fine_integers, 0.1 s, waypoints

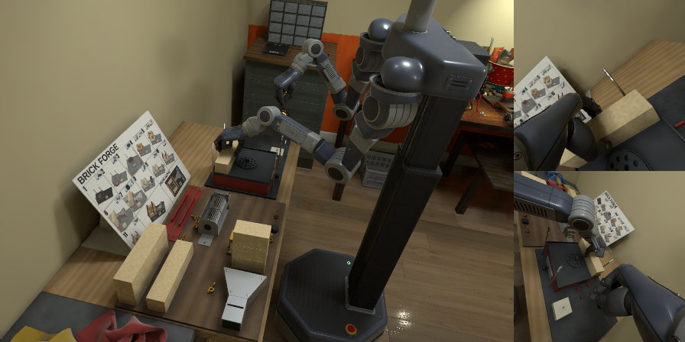R 375 -223 253, 0 0 -100, 78 63 0, 0, tips 15 53 120, 24 48 124, 5 39 118, -10 43 56, -22 42 51. L 546 -40 107, 15 0 -99, -99 1 -15, 44, tips 15 -17 125, 23 -75 125, 6 -75 125, -10 -43 56, -22 -41 51. Base. Camera 286 1029 832, 11 -80 -59, -98 -19 8
37541,-22342,25315,-13475,-28340,-37,0,1485,5300,11953,2350,4799,12445,501,3911,11847,-981,4276,5581,-2224,4160,5080,54634,-4010,10729,-21257,21580,-1702,4358,1486,-1661,12466,2327,-7510,12518,631,-7528,12499,-996,-4305,5608,-2211,-4149,5054,0,0,0

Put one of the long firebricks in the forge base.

37536,-22293,25322,-13474,-28444,-78,0,2090,8120,9942,1696,2746,11331,402,3130,11259,-989,4292,5567,-2136,4156,5107,54623,-4043,10588,-21165,21491,-1874,2973,1584,-4261,11866,2227,-6309,12318,631,-6329,12199,-1006,-4323,5609,-2182,-4151,5042,0,7,1
